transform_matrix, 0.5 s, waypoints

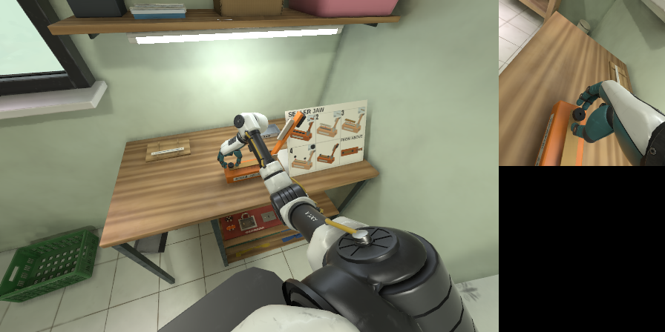R 560 -293 885, 0 -1 -100, 51 86 -1, 34, tips 15 22 124, 24 72 126, 6 71 125, -10 41 63, -22 40 57. Base. Head -34 45. Camera 76 -51 1449, 56 -39 -73, -56 -83 2
matrix: -0.863 0.506 -0.004 0.560 0.506 0.862 -0.009 -0.293 -0.001 -0.010 -1.000 0.885; gripper: 0.034; thumb: 0.015 0.022 0.124; index: 0.024 0.072 0.126; middle: 0.006 0.071 0.125; ring: -0.010 0.041 0.063; little: -0.022 0.040 0.057
base: 0.000 0.000 0.000
head: -0.595 0.787

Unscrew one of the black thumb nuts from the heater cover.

matrix: 0.074 0.997 -0.001 0.561 0.997 -0.074 0.003 -0.292 0.003 -0.001 -1.000 0.885; gripper: 0.033; index: 0.024 0.070 0.126; ring: -0.010 0.040 0.066; little: -0.021 0.039 0.059
head: -0.592 0.788
